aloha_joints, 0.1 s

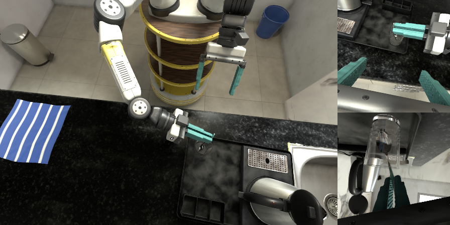R joints 24 78 59 60 11 44 65, 819 96 121, 22 94 -28, -94 13 -31, 7. L joints -32 16 -27 119 -11 9 10, 657 105 192, 61 -5 -79, -9 -100 0, 110. Camera 955 -35 694, -36 -3 -93, -9 100 1
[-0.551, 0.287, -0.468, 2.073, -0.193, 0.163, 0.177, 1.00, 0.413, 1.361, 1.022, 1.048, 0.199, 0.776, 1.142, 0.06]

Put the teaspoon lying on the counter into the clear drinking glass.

[-0.551, 0.287, -0.467, 2.073, -0.193, 0.163, 0.177, 1.00, 0.413, 1.373, 1.020, 1.039, 0.198, 0.778, 1.130, 0.00]
